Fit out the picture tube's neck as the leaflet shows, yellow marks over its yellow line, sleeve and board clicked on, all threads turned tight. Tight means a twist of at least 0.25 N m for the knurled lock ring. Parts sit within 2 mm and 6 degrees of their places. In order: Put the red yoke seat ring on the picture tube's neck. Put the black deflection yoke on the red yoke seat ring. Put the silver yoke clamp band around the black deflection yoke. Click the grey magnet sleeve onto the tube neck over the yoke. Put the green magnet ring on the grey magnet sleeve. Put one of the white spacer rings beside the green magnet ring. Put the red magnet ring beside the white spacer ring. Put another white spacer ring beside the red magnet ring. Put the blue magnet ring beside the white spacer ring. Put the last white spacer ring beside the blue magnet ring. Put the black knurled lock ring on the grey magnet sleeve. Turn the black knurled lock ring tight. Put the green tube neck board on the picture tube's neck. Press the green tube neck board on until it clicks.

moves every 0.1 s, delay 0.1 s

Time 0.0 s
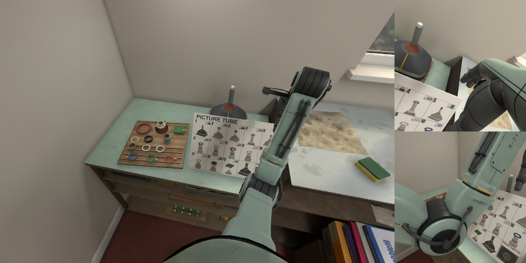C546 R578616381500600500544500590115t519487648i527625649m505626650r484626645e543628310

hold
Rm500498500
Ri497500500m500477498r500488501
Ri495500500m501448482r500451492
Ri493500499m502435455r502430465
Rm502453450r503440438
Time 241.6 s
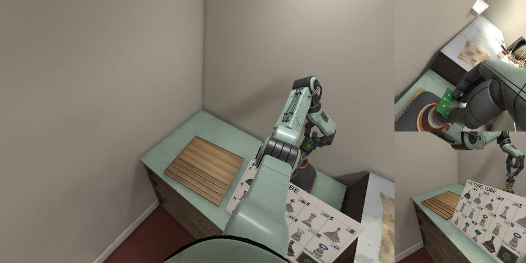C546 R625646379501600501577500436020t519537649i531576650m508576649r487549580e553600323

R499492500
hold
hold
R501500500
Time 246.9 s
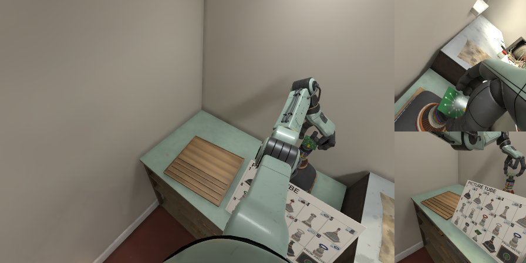C546 R625648379501600500577499436064t519514649i531598650m508598650r487549573e553601323

Rr500499505
Rr500500503
Rr500500502
hold
hold
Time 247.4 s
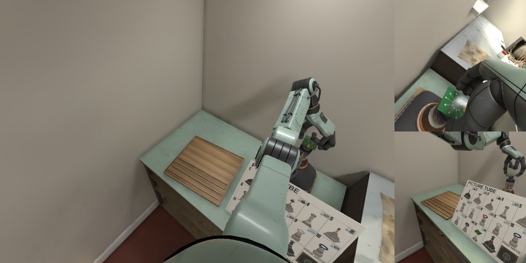C546 R625648379501600500577499436065t519514649i531598650m508598650r487549579e553601323

R498490501500499500500
R495482504500497500500
R485484510500492500500
R476490517500487500500
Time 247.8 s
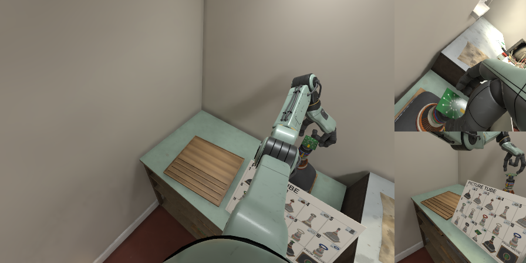C546 R622642381501600500581500441065t519514649i531598650m508598650r487549579e550602324

R471494521500484500500
R471494523500484500500
R472496521499484500500
R474495519500485500500
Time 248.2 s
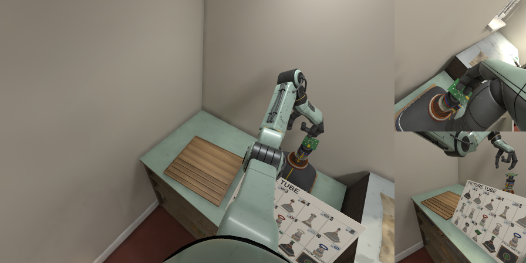C546 R610639391501600500593499462065t519514649i531598650m508598650r487549579e543608325

R480496515500488501500
R486497511500492501500
R493499505
R498500501500499500500
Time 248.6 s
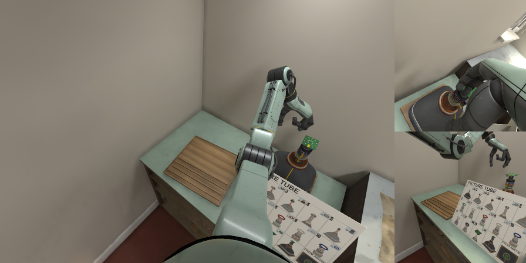C546 R604638396500600500597500474065t519514649i531598650m508598650r487549579e539610326

hold
hold
hold
hold
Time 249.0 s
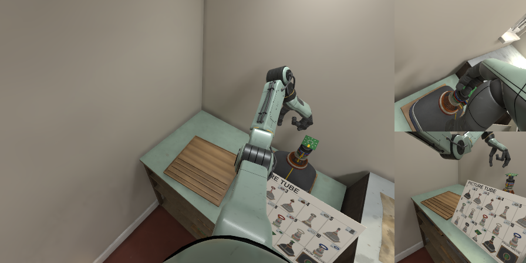C546 R604638396501600500597499475065t519514649i531598650m508598650r487549579e539610326

hold
hold
hold
hold
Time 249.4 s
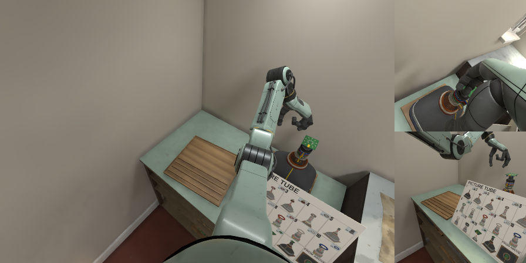C546 R604638396500600500597500474065t519514649i531598650m508598650r487549579e539610326

done
